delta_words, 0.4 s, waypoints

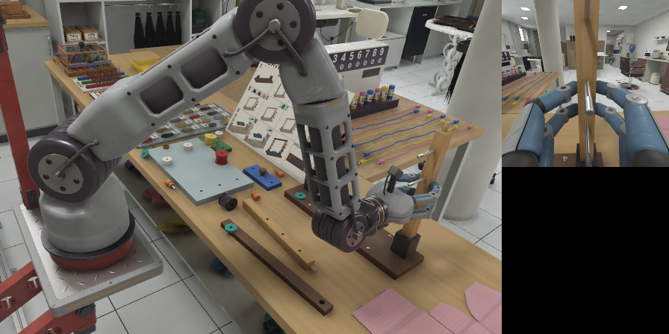R 404 451 721, 82 0 57, 57 -3 -82, 17, tips 19 -14 146, 18 18 146, -18 18 146, -18 -15 145. Base. Camera 648, 4 51 86, 100 -8 0

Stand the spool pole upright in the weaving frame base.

R down 37 away 1 tipaway 0 close 15t500538475i500449460m500449461r500548463 B500500500
